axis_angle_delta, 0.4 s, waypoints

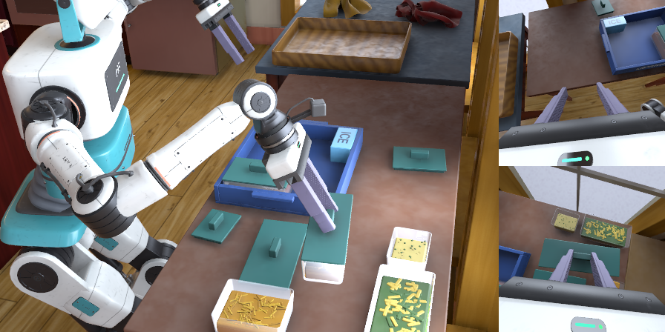R 589 -424 162, 46 -10 -88, -20 -98 1, 43. L 426 345 172, 52 -20 -83, -35 -94 1, 73. Base. Camera 496 -1322 839, -4 85 -53, 100 1 -6

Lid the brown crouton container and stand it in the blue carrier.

right position: -3.5 14.3 1.6; rotation: 0.10 -0.39 -0.91 1.9; gripper: 3.3
left position: 0.0 0.0 0.0
base: 0.0 0.0 0.0
